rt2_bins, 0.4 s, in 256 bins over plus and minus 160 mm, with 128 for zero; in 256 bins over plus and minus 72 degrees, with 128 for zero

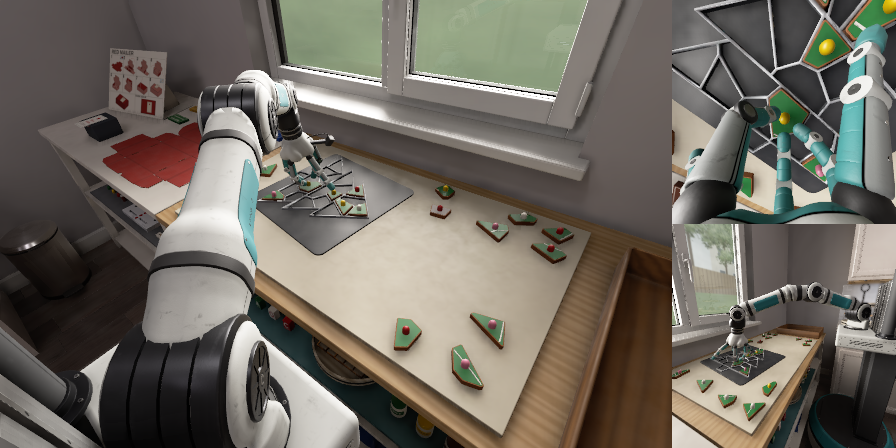R 652 472 59, 15 -4 -99, -91 38 -16, 24, tips 0 -20 147, 105 -34 136, 12 16 147, -12 16 147, -109 -35 132. Base. Camera 44 -211 613, 56 53 -63, 64 -76 -7

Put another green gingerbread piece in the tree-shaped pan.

0 111 87 142 128 129 102 215 128 128 127 128 128 128 128 128 128 128 128 128 127 127 127 128 128 128
